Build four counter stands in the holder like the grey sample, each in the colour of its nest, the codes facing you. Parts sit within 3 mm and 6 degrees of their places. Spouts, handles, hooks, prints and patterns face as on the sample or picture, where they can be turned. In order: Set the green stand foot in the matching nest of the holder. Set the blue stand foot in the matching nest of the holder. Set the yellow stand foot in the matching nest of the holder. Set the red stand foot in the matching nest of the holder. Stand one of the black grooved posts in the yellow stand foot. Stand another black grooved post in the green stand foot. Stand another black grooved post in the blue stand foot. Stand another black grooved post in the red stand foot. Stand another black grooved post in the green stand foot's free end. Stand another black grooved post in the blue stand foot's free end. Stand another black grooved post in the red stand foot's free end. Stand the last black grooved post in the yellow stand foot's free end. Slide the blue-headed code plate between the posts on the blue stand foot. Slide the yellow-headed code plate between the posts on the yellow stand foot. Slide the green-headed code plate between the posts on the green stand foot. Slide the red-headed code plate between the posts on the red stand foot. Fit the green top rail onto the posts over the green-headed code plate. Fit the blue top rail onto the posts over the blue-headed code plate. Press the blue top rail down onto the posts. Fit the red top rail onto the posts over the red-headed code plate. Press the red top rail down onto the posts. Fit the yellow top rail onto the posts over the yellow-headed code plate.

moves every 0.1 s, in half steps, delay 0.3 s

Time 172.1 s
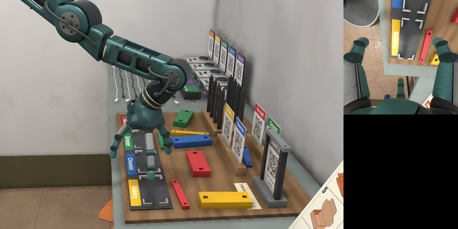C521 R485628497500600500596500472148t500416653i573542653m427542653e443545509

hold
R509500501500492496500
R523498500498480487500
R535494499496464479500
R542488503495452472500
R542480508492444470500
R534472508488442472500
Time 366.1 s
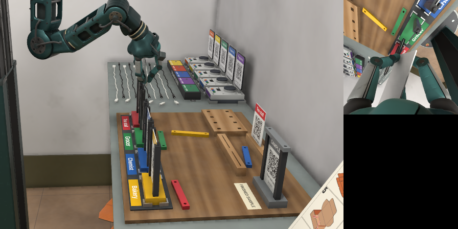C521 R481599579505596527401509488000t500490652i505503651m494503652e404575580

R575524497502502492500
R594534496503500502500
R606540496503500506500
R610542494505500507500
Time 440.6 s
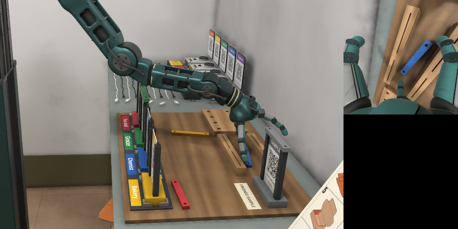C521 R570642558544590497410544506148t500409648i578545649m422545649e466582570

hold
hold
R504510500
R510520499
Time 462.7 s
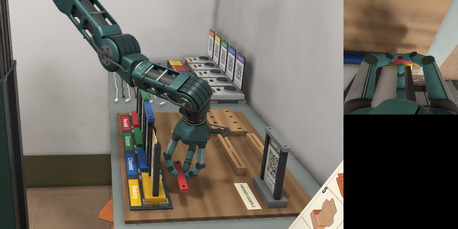C521 R511636499488599498470494405019t500483651i512507650m480511653e465567528

R499462502e500462500
R500462500e500462500
R500466500e500462500
R500476500e503458499
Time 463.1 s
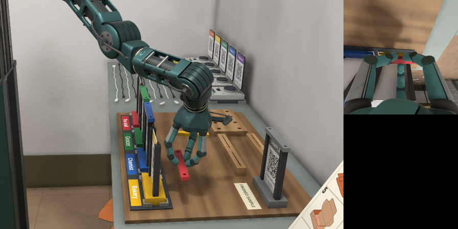C521 R511628499488599498470494405019t500483651i512507650m480511653e465559528

Re502472501
hold
hold
hold
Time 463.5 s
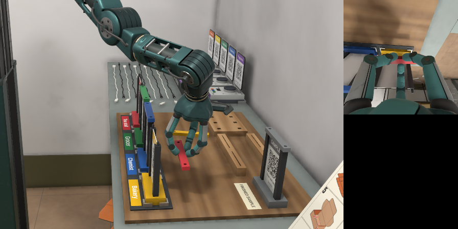C521 R511621499488599498470494405019t500483651i512507650m480511653e466550528

hold
R507494525
R513490554
R519486583
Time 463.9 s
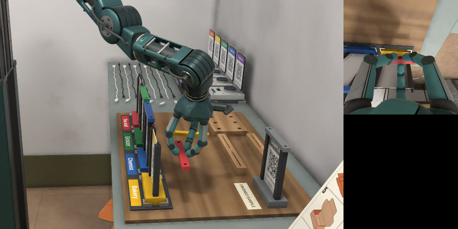C521 R511622499488599497470494405019t500483651i512507650m480511653e466549528

R525482604500502500500
R528482615i495497497m513492494
R529480618500502500500t500505498i494496497m515491493
R529480618t500507497i492496496m516491492
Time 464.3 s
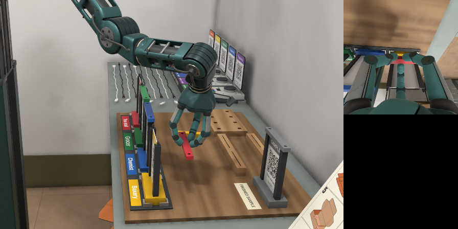C521 R514619512488599497470494405019t500483651i512507650m480511653e464557536

R529482618500502500500t500505498i494496497m515492493
R525480618t500504498i495497497m513492494
R513480618501504498500i497498498m512493494
R494482619
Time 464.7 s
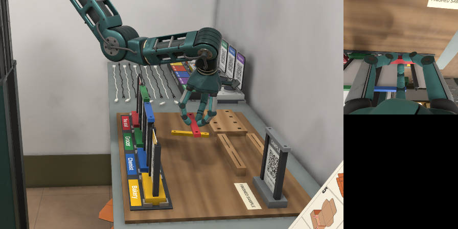C521 R521615538488599497469493405018t500483651i511507650m481511653e464566551

R474482617502504501500
R455482610i496498498m513492494
R439482603t500505498i494497497m515492493
R425484595501502498500t500507497i493496496m516491492
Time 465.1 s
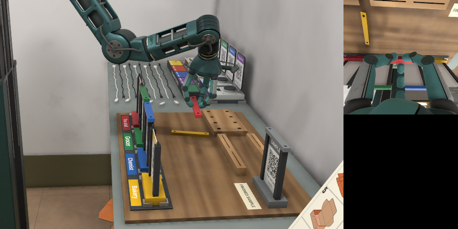C521 R522611564488599497466493406018t500483651i511506649m480511653e462571563

R419486589501504498500i492496496m517490492
R417488588502504501500
R419486589i493496496m516491492
R420486588t500501499i499500499m511494495
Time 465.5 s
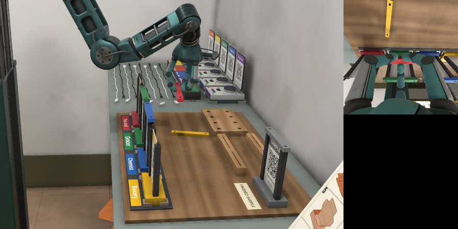C521 R508607587489599498465494407018t500484650i511506649m480511653e452579574

R421488586502502501500t500500501i499500500m510494496
R427492578t500501500i498499499m511494495
R436498567t500503499i496498498m512493494
R455506546m513493493
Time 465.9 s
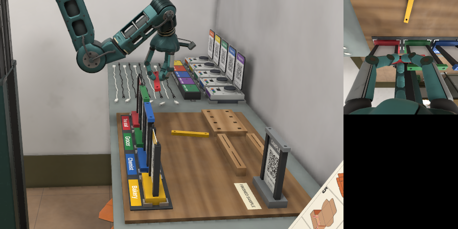C521 R490604606488599498463494407013t500486649i509505648m483510652e439584581

R473510526t500504498i494497497m514492492
R490508513t500504498i493496496m515491492
R498504503t500504498i492496496m516491491
hold
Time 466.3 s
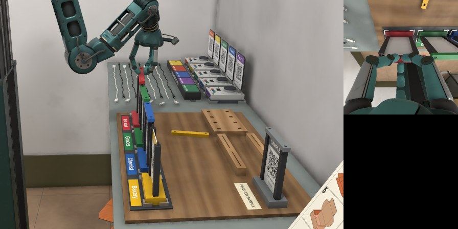C521 R478605619488599498463494407012t500488649i510506649m483510653e430586583

hold
hold
hold
hold
hold
